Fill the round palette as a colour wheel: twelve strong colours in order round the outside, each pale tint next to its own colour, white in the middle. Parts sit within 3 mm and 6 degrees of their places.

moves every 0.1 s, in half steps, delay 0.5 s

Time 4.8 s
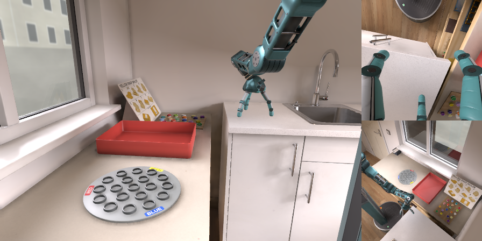C516 R579565505500600500410500545148t500416653i573542653m427542653e570505447

hold
R496498498500498500500t500506500i495497500m505497500
R491498497500492500500t500512500i490494500m510494500
R479496495500484500500t500511500i490494500m510494500
R469494495500478500500t500509500i491495500m509495500
R457490491499470498500t500506500i491495500m509495500
R450488488499464498500t500505500i491495500m509495500
R444488486499462498500t500505500i491495500m509495500
R442486487500460500500t500507500i491495500m509495500
R442486487500460500500t500508500i491495500m509495500
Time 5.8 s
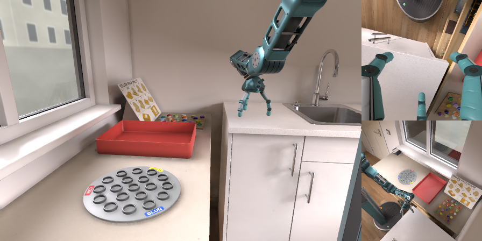C516 R576564504500600500407500538128t500427653i563536653m437536653e569507445

R440486488500460500500t500508500i490494500m510494500
R439486486500460500500t500508500i490494500m510494500
R438484485500460500500t500508500i490494500m510494500
R438484485500460500500t500508500i490494500m510494500
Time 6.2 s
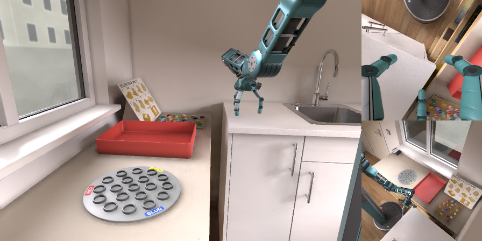C516 R566562502501600500401501514108t500434653i552530653m448530653e563510440

R435484484502460499500t500508500i489494500m511494500
R435484484502460499500t500511500i489494500m511494500
R434482482500460500500t500512500i490494500m510494500
R434482482500460500500t500513500i495497500m505497500
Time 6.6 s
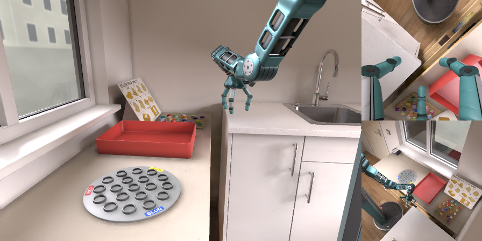C516 R554559499501600500401501485084t500444653i541524653m459524653e558512435

R431482482500460500500t500513499i496498499m504498499
R430482480500460500500t500502499i497498499m503498499
R430480480500460500500t500509497i486492494m514492494
R429478479501460502500t500503500i499500500m501500500
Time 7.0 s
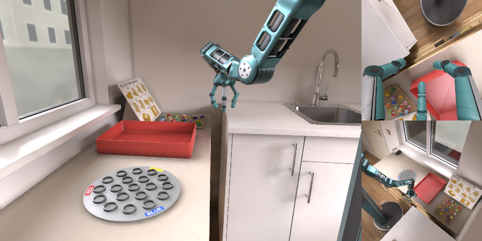C516 R541555496502600501409503458057t500456653i529517653m471517653e554513431

R429478479500460503500
R428478477498462501500t500501502
R428476477500462500500t500506498i492496497m508496497
R427476475500460500500t500502500i501501500m499501500
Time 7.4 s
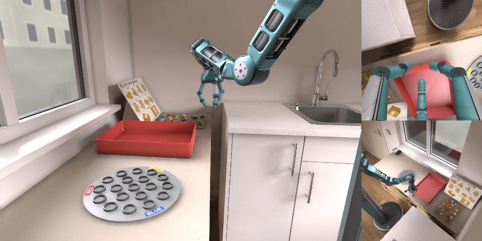C516 R527552492502600501425503434041t500467652i523514652m477514652e549513428

R427476475500460500500i502501501m498501501
R424474475498460501500t500498501
R424472475500460503500
R425472472500460503500
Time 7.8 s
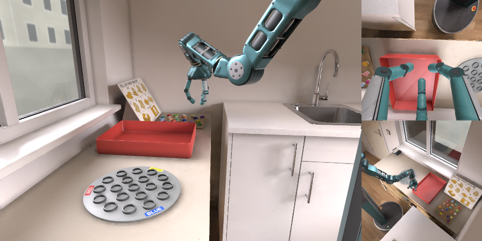C516 R512547488502600502446502416037t500472653i522513652m478513652e543512426

R425470472500460500500
R422470472500460500500
R422468472498460501500
R422468472498460501500
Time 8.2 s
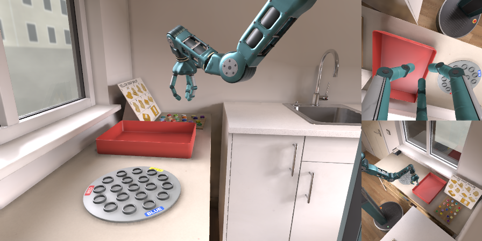C516 R497542483501600502472502404036t500473652i523513652m477513652e537509424

R421468470498460501500
R419466468498460501500
R418464470498460501500
R425468472498464501500
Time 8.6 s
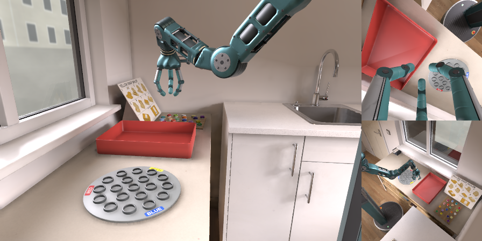C516 R481536477500600502501502400037t500473652i523513653m477513653e529505423

R434472475498468501500
R447478481500476500500
R464482486500482500500
R480490492
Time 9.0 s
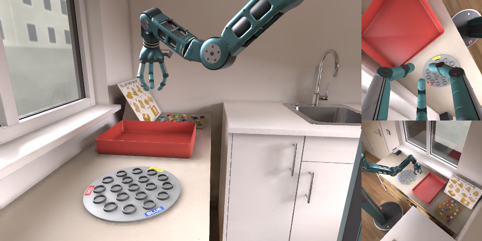C516 R465529470500600501529501404037t500473652i523513653m477513653e520498423

R492496496498496501500
R497498500
hold
hold
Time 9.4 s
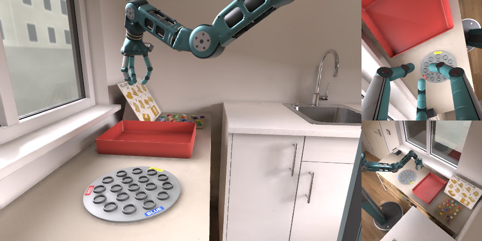C516 R452524466500600500548500412037t500473652i523513653m477513653e514491422

B500500498
B500500492
B500500483
B500500473
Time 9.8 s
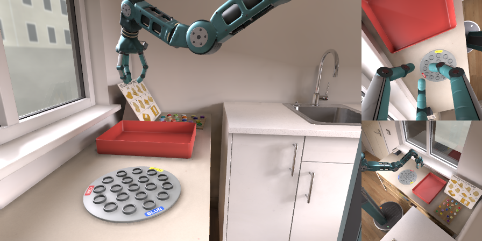C516 R450523465500600500551500414037t500473652i523513653m477513653e514490422

R502500503 B500500465
B500500457
R502500503 B500500450
B500500442
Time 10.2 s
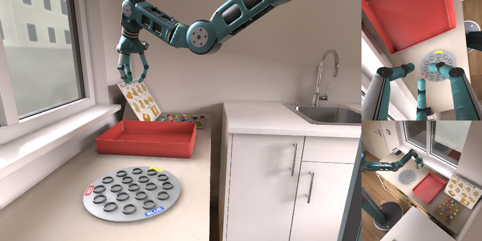C516 R452523468500600500549500413037t500473652i523513653m477513653e514490424

B500500436
B500500430
B500500425
R503500500 B500500421
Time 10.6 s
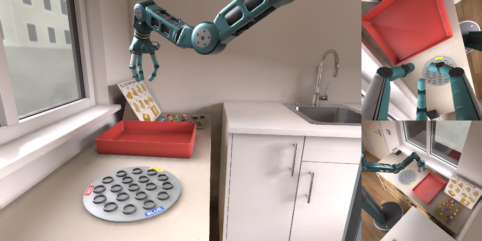C516 R463523484500600500539500408037t500473652i523513653m477513653e520490433

B500500417
R503500500 B500500415
B500500412
B500500412
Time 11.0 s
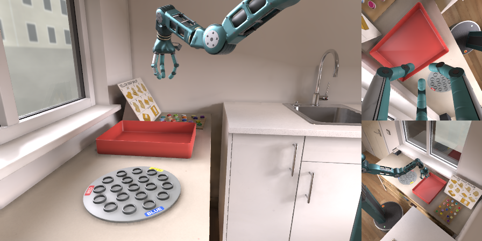C516 R485523508500600500520500402037t500473652i523513653m477513653e532490446

R500498500 B500500411
B500500412
B500500414
B500500417
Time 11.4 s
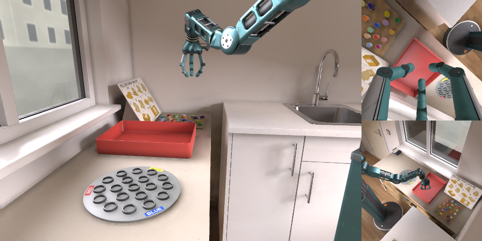C516 R519523530500600500496500400037t500473652i523513653m477513653e549490460

B500500422
B500500426
B500500430
B500500436
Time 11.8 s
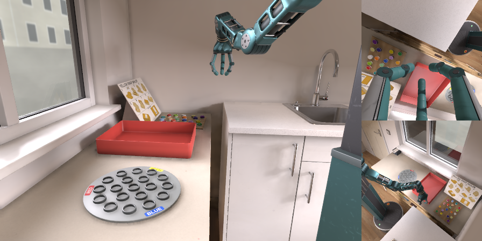C516 R558523544500600500471500404037t500473652i523513653m477513653e570490469

R497500500 B500500443
B500500451
B500500458
B500500466
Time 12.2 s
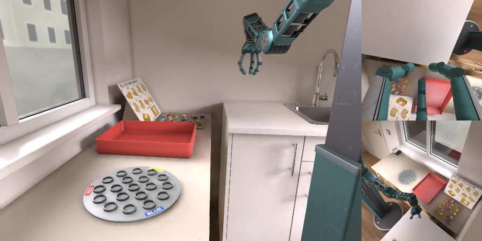C516 R594523548500600500452500413037t500473652i523513653m477513653e589490472

B500500474
R498500501 B500500483
R496500501
B507500499
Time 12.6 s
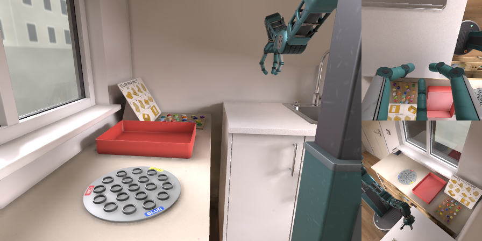C516 R618523546499600500439500421037t500473652i523513653m477513653e602490472

B522500501
B538500501
B546500500
B545500500
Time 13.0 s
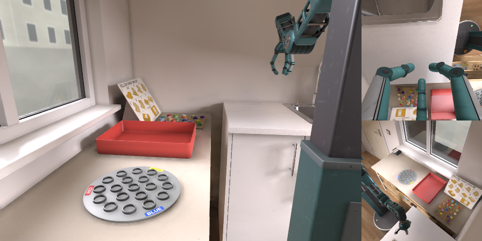C516 R627523545499600500435500424037t500473652i523513653m477513653e607490471

B534500500
B516500501
B504500506
B503500517
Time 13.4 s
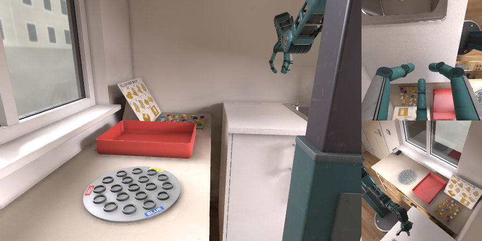C516 R628522556500600501435500424037t500473652i523513653m477513653e609490483

B508500530
R496498501 B513501543
B517501554
B520501563
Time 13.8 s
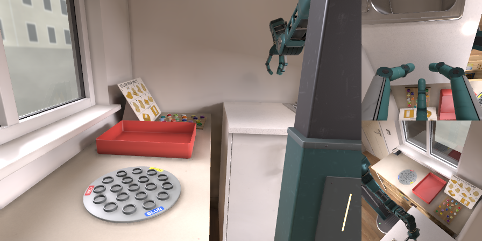C516 R629524570499600499435499424037t500473652i523513653m477513653e609490493

R497506509 B523501570
B524502576
B525502581
B525502582
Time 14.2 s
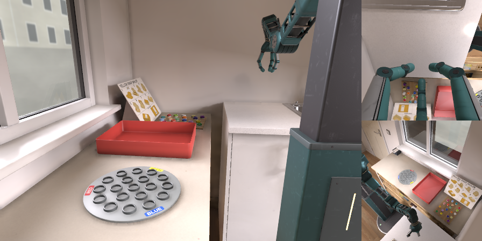C516 R610522573499600500444500417037t500473652i523513653m477513653e599490498

B526502581
B525502579
B524502576
B522502570
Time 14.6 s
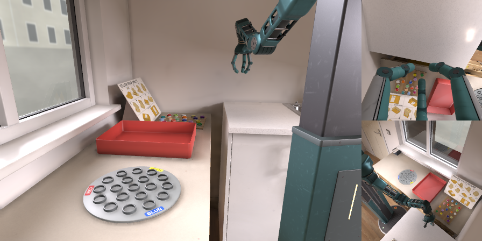C516 R574523582500600500463500407037t500473652i523513653m477513653e579490506

B520501561
B517501552
B513501541
R505500504 B509501530
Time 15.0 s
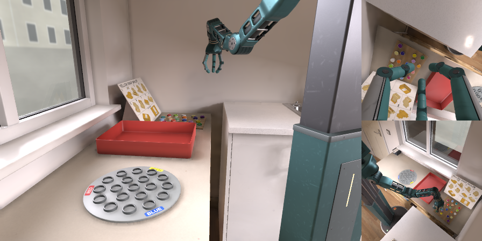C516 R534523583500600499485499401037t500473652i523513653m477513653e556490509

B505500516
R507498500
hold
hold
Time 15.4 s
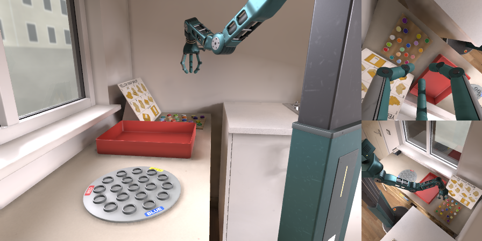C516 R506523577500600500501500400037t500473652i523513653m477513653e541490509

hold
hold
hold
R500502500
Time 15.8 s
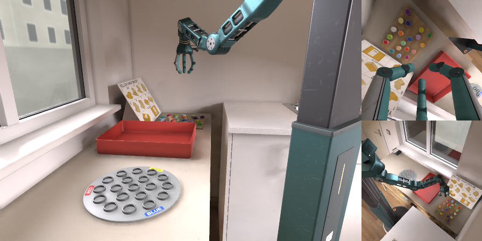C516 R503523577500600500503500400037t500473652i523513653m477513653e538490509

R502506499e500508500
R502516499e500516500
R500526500e500526500
R498536501e500534500
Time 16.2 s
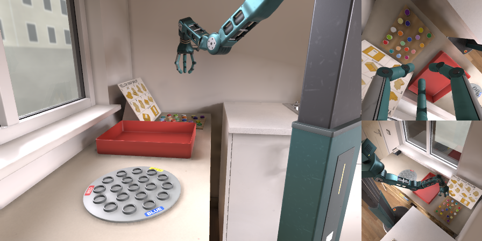C516 R503523577500600500503500400037t500473652i523513653m477513653e538490509

R498544501e500542500
R500552500e502546499
R500550500e502546499
R500546500e500544500
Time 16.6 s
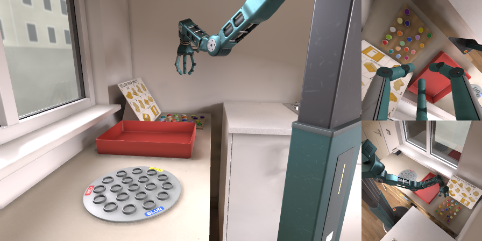C516 R503526576500600500503500400037t500473652i523513653m477513653e538493509

R500542500e500544500
R500544500e500544500
R500544500e500544500
R500542500e500544500
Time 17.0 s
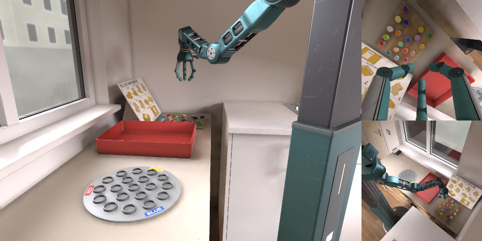C516 R503536576500600500503500400037t500473652i523513653m477513653e538502508

R502542499e500544500
R500542500e500544500
R500546500e500546500
R500546500e500546500
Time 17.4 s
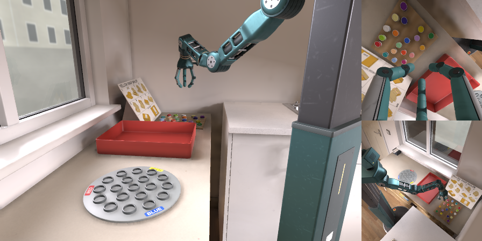C516 R503545577500600500503500400037t500473652i523513653m477513653e538511508

R500544500e500544500
R500544500e500544500
R500546500e500546500
R500546500e500546500
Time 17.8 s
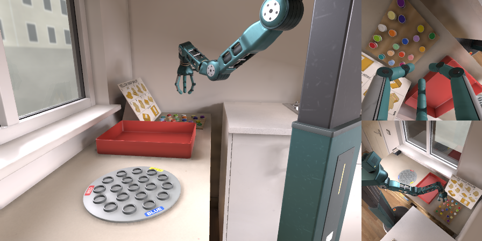C516 R503554576500600500503500400037t500473652i523513653m477513653e538520508

R500544500e500546500
R500544500e500546500
R500546500e500546500
R500546500e500546500
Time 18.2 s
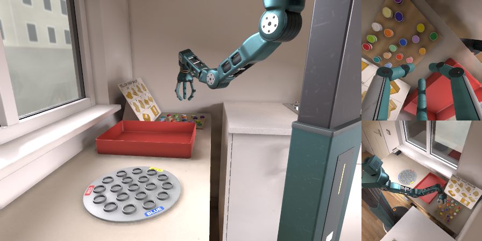C516 R503563576500600500503500400037t500473652i523513653m477513653e538530508

R500544500e500546500
R500546500e500546500
R500544500e500544500
R500542500e500544500
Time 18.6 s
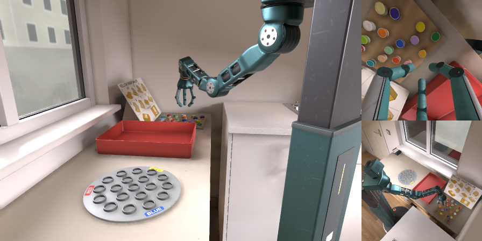C516 R503573577500600500503500400037t500473652i523513653m477513653e538539508

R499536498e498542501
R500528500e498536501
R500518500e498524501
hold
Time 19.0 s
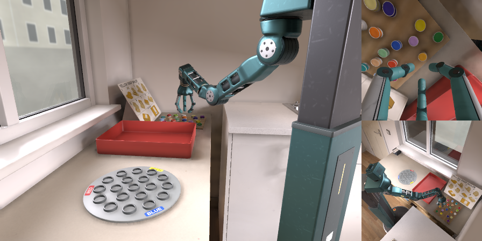C516 R503582577500600500503500400037t500473652i523513653m477513653e538548508

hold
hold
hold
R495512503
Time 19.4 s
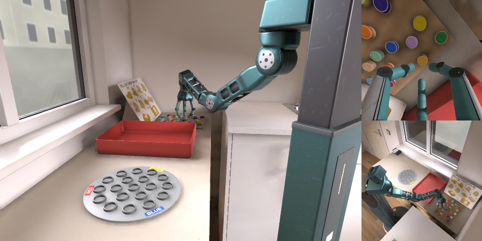C516 R503588576500600500503500400037t500473652i523513653m477513653e538556509

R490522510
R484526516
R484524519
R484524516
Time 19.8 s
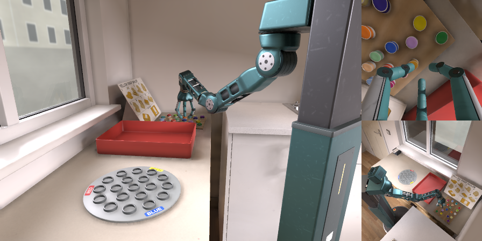C516 R503588576500600500503500400037t500473652i523513653m477513653e538556509

R488524514
R493526507
R498524504
R500520500
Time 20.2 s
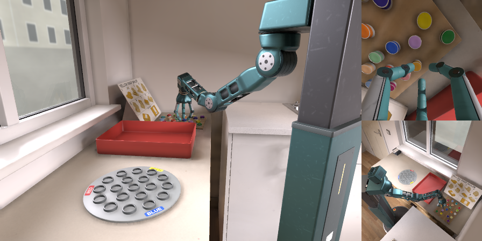C516 R500593579500600499503499400037t500473652i523513653m477513653e537553510

R500516500
hold
hold
hold
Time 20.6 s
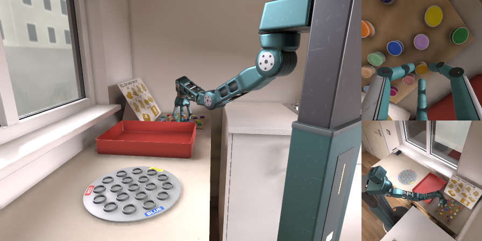C516 R498598581500600499503499400037t500473652i523513653m477513653e536552510

Rt500502500i497498500m503498500
Rt500504500i495497500m505497500
Rt500504500
Rt500504500i495497500m505497500
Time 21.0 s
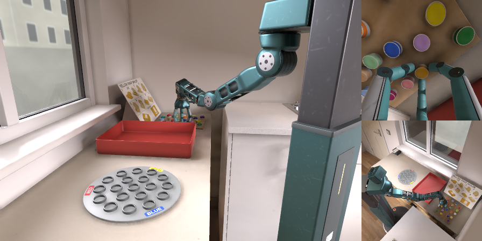C516 R498600581500600500503500400037t500473652i523513653m477513653e536552510

Rt500504500i495497500m505497500
Rt500501500i497498499m503498499
R500500500t500505498i492495496m508496496
Rt500509496i487492493m512493493
R500498500t500511495i486492492m514492492
R500490500
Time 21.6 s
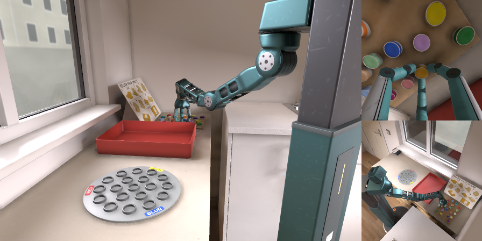C516 R498600581500600500503500400027t500477653i519511654m482510654e536552510

R499480498
R497468492
R495456486500498500500
R491444472500494500500
R484438455500492500500
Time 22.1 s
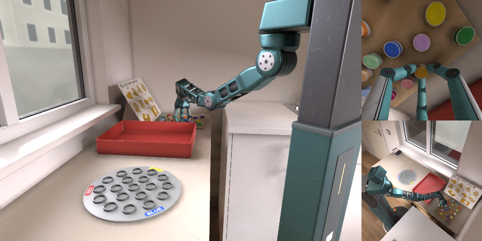C516 R498599581500600500503500400025t500478652i517510653m483510652e536552510

R475438432499490498500
R468442412499486498500
R464456399499482498500
R462474393499480498500
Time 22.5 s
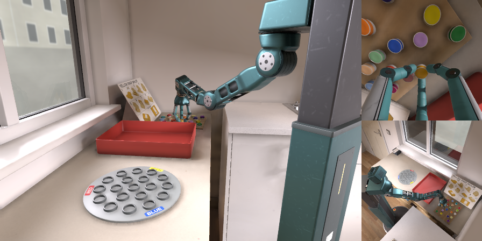C516 R498592579500600500504500400025t500478652i518510652m483510652e535552509

R462488390499480498500
R461496388500480500500
R461500388498478501500
R461500388497476500500
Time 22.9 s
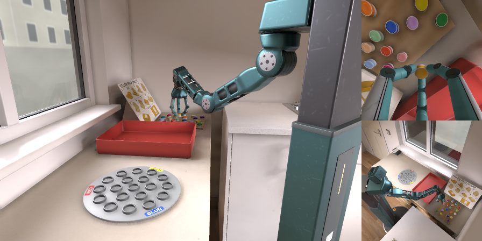C516 R492580564500600500513500401025t500478652i518510652m483510652e531557503

R463500387497476500500
R464500389499474498500
R465500388499474498500
R464500389500474500500
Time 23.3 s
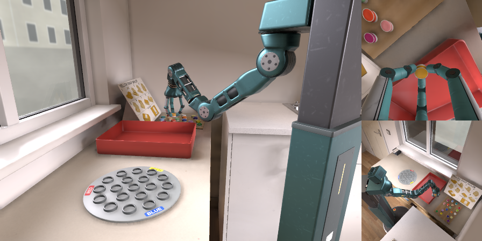C516 R485577542500600501527501404025t500478652i518510652m483510652e528563491

R465500388498474501500
R467500386497472500500
R467500386497472500500
R467500386500470500500
